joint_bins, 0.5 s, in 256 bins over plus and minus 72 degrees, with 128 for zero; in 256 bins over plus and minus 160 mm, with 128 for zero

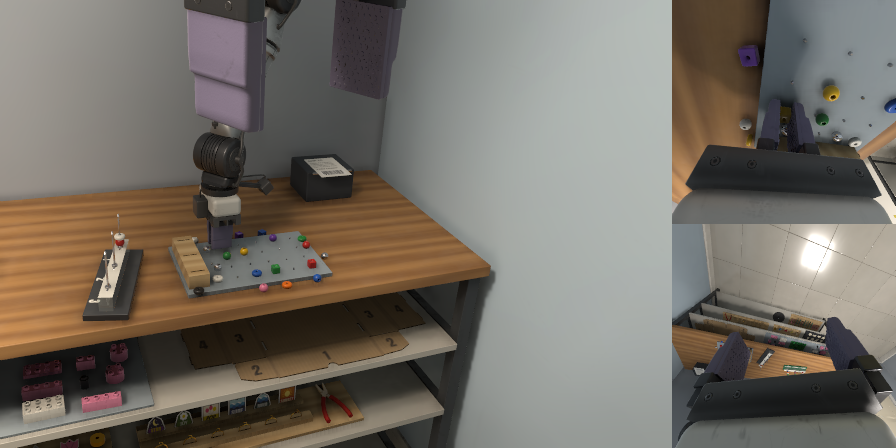R joints 76 21 -70 72 -107 99 -133, 632 -125 528, 0 0 -100, 0 -100 0, 94. L joints -13 54 -73 88 1 -33 -36, 22 370 28, 0 0 -100, 91 -42 0, 13. Torso joints 654. Base. Camera 855 -385 610, -54 73 -43, 78 62 8

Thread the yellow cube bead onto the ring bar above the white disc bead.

128 128 128 128 128 128 128 255 120 128 125 155 114 102 126 0 128 128 128 128
